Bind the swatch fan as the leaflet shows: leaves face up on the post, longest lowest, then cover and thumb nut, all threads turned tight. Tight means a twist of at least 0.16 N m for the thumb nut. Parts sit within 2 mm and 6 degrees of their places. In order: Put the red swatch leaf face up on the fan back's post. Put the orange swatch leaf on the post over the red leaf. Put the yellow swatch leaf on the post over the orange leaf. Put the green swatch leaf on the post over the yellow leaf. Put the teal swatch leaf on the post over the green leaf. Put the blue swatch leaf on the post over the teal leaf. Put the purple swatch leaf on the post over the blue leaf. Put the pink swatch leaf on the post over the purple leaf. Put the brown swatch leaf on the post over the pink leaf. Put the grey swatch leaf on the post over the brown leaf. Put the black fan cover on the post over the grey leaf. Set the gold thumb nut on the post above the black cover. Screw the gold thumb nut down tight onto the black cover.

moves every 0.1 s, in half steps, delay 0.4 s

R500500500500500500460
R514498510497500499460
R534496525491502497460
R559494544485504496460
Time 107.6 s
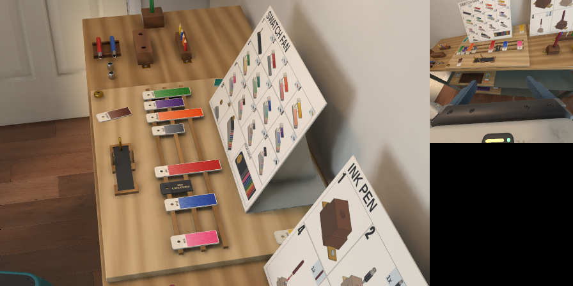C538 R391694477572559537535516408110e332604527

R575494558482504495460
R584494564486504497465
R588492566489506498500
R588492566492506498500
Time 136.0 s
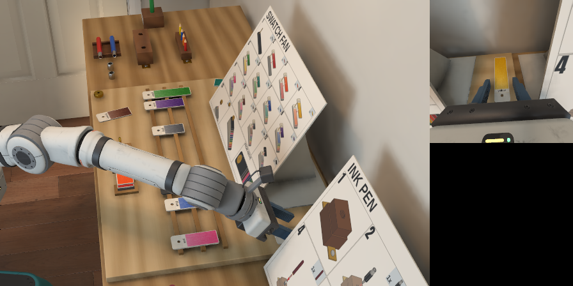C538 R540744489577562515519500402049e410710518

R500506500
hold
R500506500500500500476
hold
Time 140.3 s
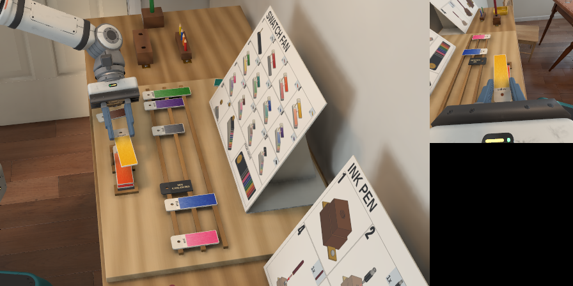C538 R445731550517561422402499479035e357655567

R502506499
hold
hold
R500500500
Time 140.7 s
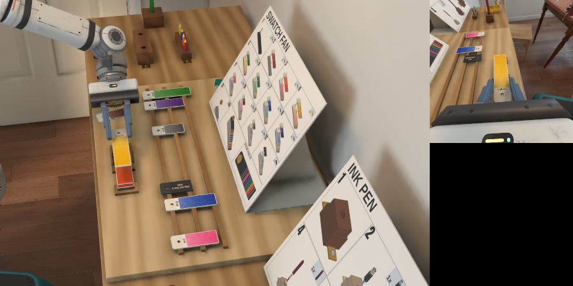C538 R445733552513561422402499483035e359656569

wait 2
R500502500499500498500
hold
R500506500
R500510500
R500520500
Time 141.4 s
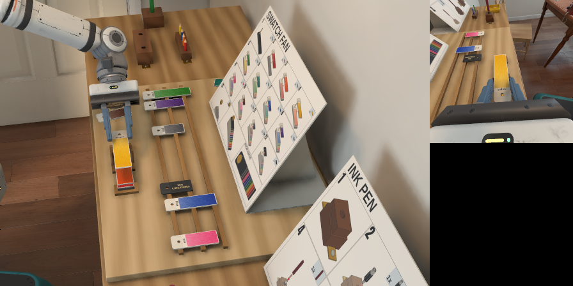C538 R445734552513561422402499483035e359656569

R500528500
R500534500500502500500
R500532500
R500522500
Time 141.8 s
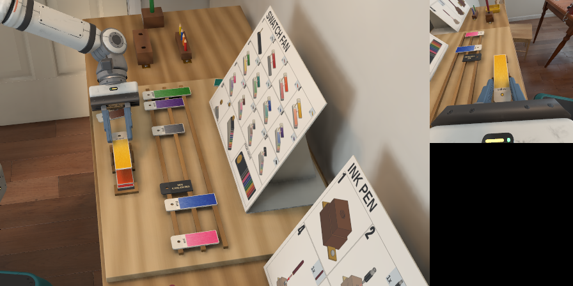C538 R445736552514560421402500483035e360656569

R500510500500500500510
R500504500
hold
hold
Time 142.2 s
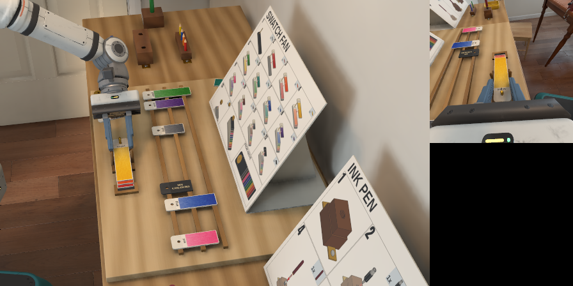C538 R445742552513560421401500483035e363658570

hold
hold
R500474500
R499450503500498500500
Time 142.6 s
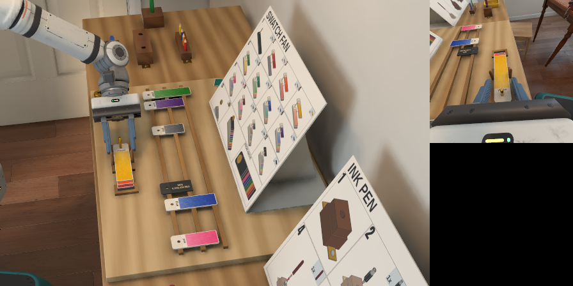C538 R445743552513560421401500483045e364658570

R504444519500486500500
R510456537500472500500
R515474550500464500500
R514490553500462500496
R516500555500462500500
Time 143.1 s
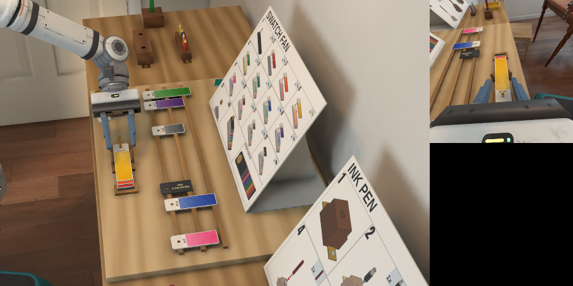C538 R445737552514560421402500482045e360656569

R516500555502462499500
R514500553502460499500
R516498555500460500500
R516500555500462500500
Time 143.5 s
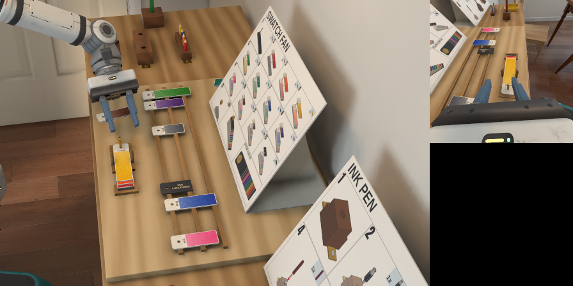C538 R448732561531560426408500461045e354654569

R514500556500462500500
R513500554500460500500
R514500556500460500500
R516498555503462501500
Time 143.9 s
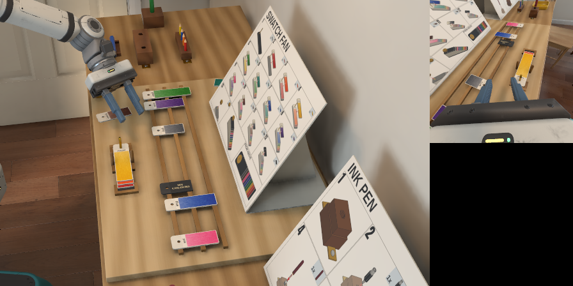C538 R451732574552561440425500434041e349653569

R516498555503462501500
R514500553500460500500
R514500556500460500500
R514500556500460500500
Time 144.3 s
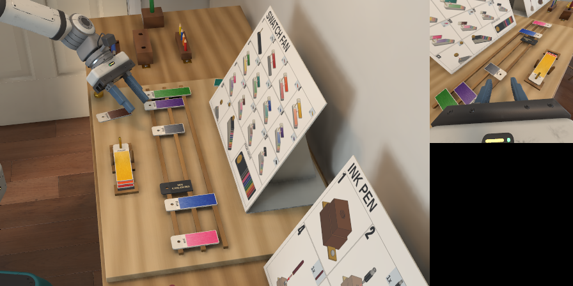C538 R455733585567561457446499416041e346652568

R514500556500462500500
R514502556500462500500
R514504556502460499500
R514510553502460499500
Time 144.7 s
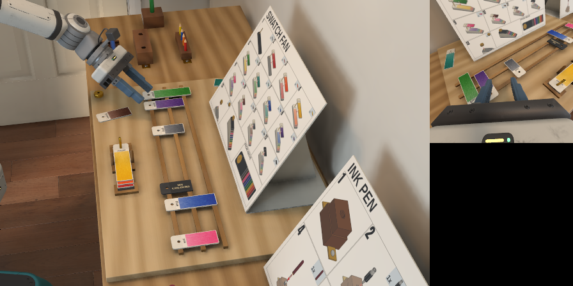C538 R458733597576561477471500404041e344651567

R513518551501462502500
R511530541499472503500
R506536527499482503500
R501528512499490503500
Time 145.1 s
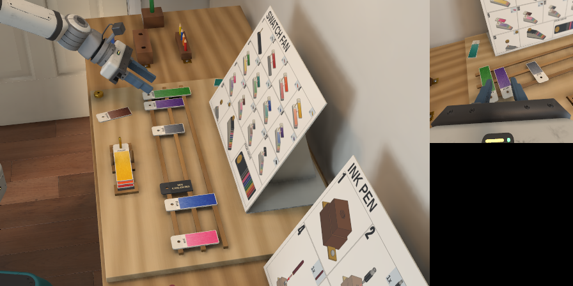C538 R461733607579561496495500400041e345652568

R499514503499496503500
R500504500
hold
R500502500
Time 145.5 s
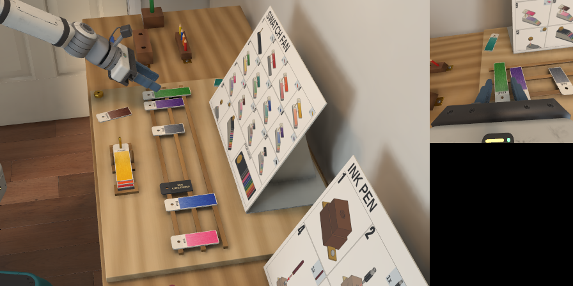C538 R463739616577563512516500401041e349653569

hold
hold
hold
R499508498501500502500
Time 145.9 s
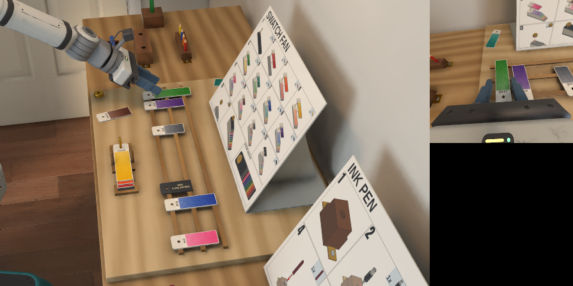C538 R463741616576564514518500402041e350653570

R498516497
R498522497499500503500
R499522498
R500516500
R501510502
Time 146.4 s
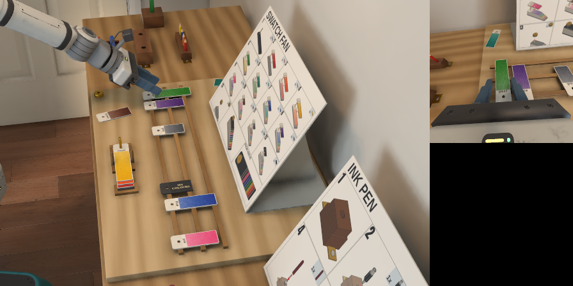C538 R463742616576564514518500402041e351653570

R500504500
hold
hold
R500498500498500501484
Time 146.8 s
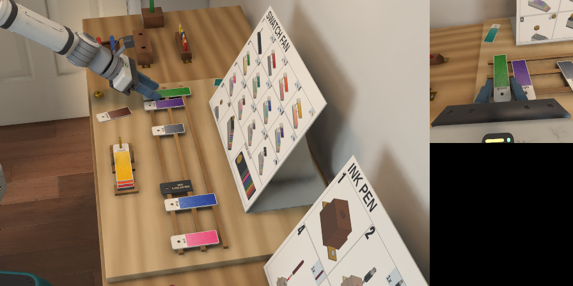C538 R463746616575565514518500402041e352654571

hold
hold
hold
hold
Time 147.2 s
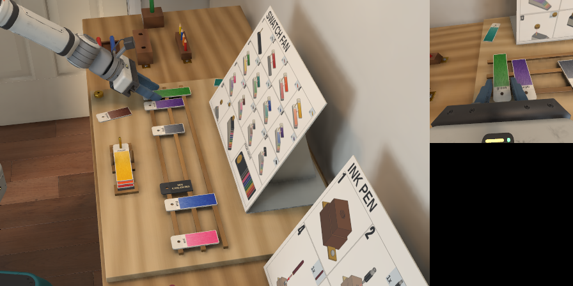C538 R463746616575565514518500402041e353654571

hold
R500482500502500499500
R499464498502502496500
R495444482502514496500
R491440462501526497500
